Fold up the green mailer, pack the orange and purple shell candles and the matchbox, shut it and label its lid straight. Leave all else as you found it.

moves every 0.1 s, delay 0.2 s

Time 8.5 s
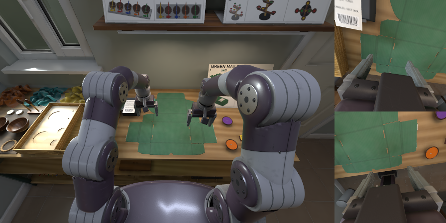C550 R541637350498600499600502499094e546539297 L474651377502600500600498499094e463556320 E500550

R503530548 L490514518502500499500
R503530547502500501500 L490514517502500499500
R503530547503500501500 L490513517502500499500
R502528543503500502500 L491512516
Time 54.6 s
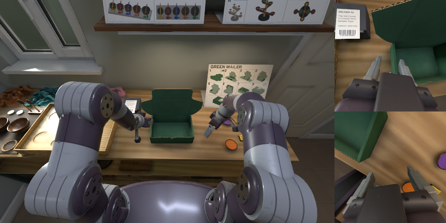C550 R567664355486599499568511572094e559565304 L472657370519580558596497473050e459550304 E500550

R554508474503459492500 L482488498503523497500
R550507476503462492500 L480486497503526496500
R531504484501477494500e514490502 L477484498503529496500e482500504
R511501493499492497500 L476483502504533496500
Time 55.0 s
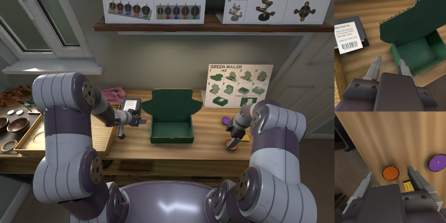C550 R590668345496600500514501599094e566565299 L465652370540576551583495444050e448547307 E500550

L487486517505538495500
L500488532505541494500
L506489538505542494500
L509492535505538495496
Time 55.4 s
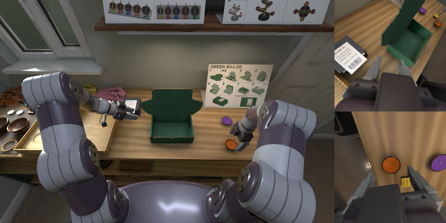C550 R595669343500600500500500600094e570563300 L458645375566570527543495410050e436552313 E500550

L521508520503523497500
L534523506502508498500
L535525500
L528520499502500499484
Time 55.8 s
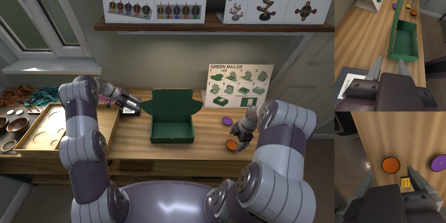C550 R595669342500600499500501600094e570563299 L464647386576565497499496400046e435571330 E500550

L517512500
L508505500501499500470
hold
hold
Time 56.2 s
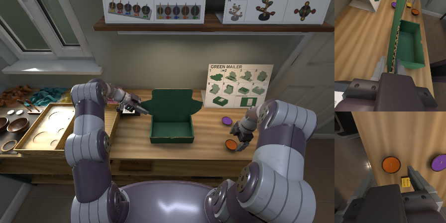C550 R595669342500600499500501600094e570563299 L473654386576565498499498400016e439575334 E500550

hold
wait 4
R500499498 L500499498
hold
R499499498 L499499498
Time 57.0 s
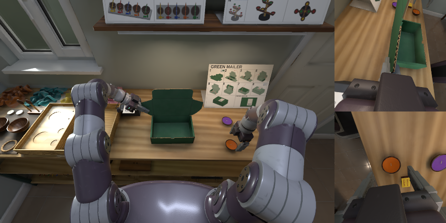C550 R595669342500600499500501600094e570563300 L474654386576565498500498400007e440574334 E500550

hold
hold
R501516501501499500500
R502532502
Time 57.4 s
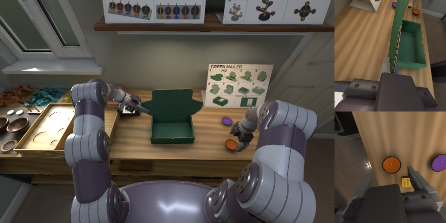C550 R595669342500600499500501600094e570562299 L474654386576565499500498400007e440574333 E500550

R502531501
R500523500
R499516499
R500510499
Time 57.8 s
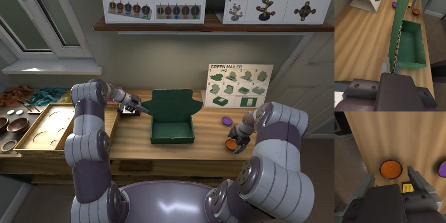C550 R596679342500600500499500600094e572569303 L474654386576565499500498400007e440574333 E500550

R500505499
hold
L500499499
R499499499501500500488
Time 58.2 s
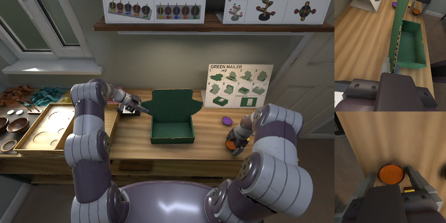C550 R596684342500600500499500600094e573572305 L474654386576565499500498400007e440574333 E500550

hold
R500499499
hold
R500499499500499500477
